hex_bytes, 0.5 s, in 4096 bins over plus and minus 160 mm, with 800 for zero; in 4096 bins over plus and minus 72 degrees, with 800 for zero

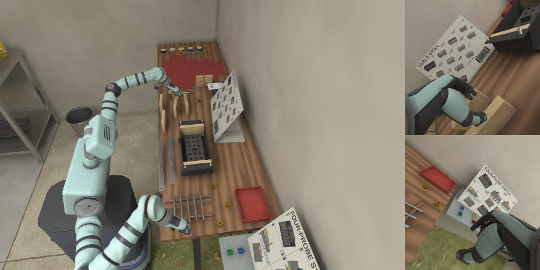R -87 975 424, 0 100 0, 98 0 -22, 31, tips 13 9 104, 13 69 105, 5 37 62. L -180 1031 1338, 1 100 -1, -99 1 11, 38, tips 13 -14 104, 18 -64 105, 3 -64 105. Base. Camera 2026, 0 72 70, 100 0 0

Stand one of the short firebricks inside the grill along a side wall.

8058007FF8008008009E08008008008008008008008008006EF86F8F27F67FE7A487B800800800800800800800800800800800800
